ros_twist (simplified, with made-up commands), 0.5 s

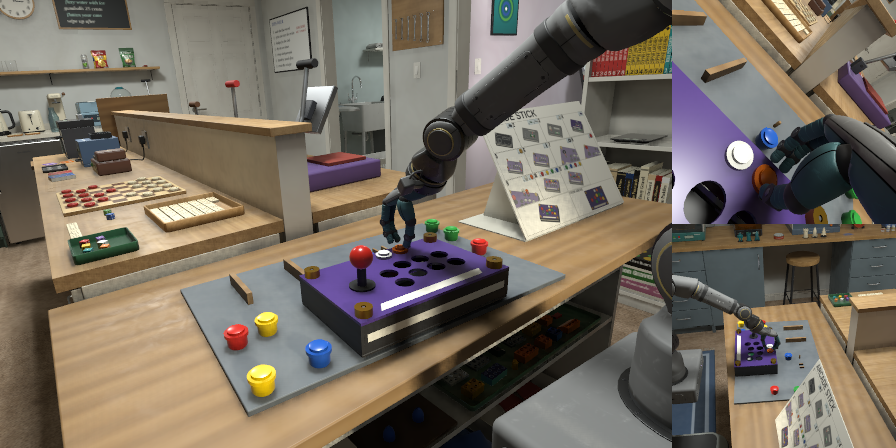R 495 53 89, 0 0 -100, 100 -1 0, 22, tips 13 22 104, 20 57 105, 6 56 106. Base. Camera -61 498 358, 82 -47 -31, -51 -86 -6

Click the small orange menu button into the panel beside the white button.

twist: {linear: {x: -0.001, y: -0.001, z: -0.001}, angular: {x: 0.00, y: 0.00, z: 0.00}}
gripper: {position: 0.010}
thumb: {thumb_x: 0.001, thumb_y: 0.012, thumb_z: -0.002}
index: {index_x: -0.002, index_y: -0.013, index_z: -0.002}
middle: {middle_x: 0.000, middle_y: -0.012, middle_z: -0.002}
cmd_vel: {linear: {x: 0.000, y: 0.000}, angular: {z: 0.000}}
